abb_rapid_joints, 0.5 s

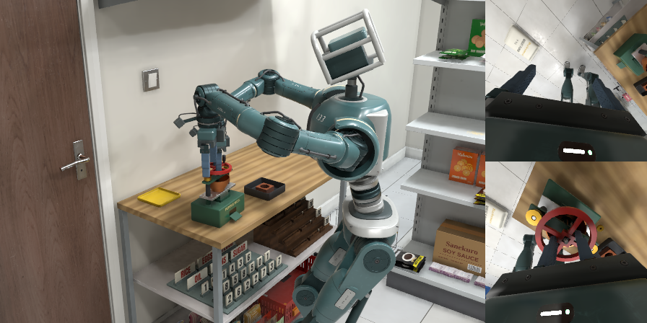R joints 105 33 -110 95 -78 78 38, 484 -140 203, 0 0 -100, 36 -93 0, 34. L joints 122 50 -104 101 112 -97 50, 442 238 354, 0 0 -100, 0 -100 0, 110. Torso joints 414. Base. Camera 184 1636 904, 11 -93 -35, -99 -11 0
T_ROB_R: MoveAbsJ [104.7,32.6,-109.6,94.6,-78.3,77.9,37.7], vmax, fine, tool0;
T_ROB_R: g_MoveTo 34.2;
T_ROB_L: MoveAbsJ [121.8,49.6,-103.9,100.5,111.8,-96.9,49.8], vmax, fine, tool0;
T_ROB_L: g_MoveTo 110.0;
Set_torso [414.0];
Set_base [0.0,0.0,0.0];

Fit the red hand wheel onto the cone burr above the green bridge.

T_ROB_R: MoveAbsJ [104.1,32.5,-109.8,94.6,-78.8,77.3,37.8], vmax, fine, tool0;
T_ROB_R: g_MoveTo 47.2;
Set_base [0.1,-0.1,0.0];
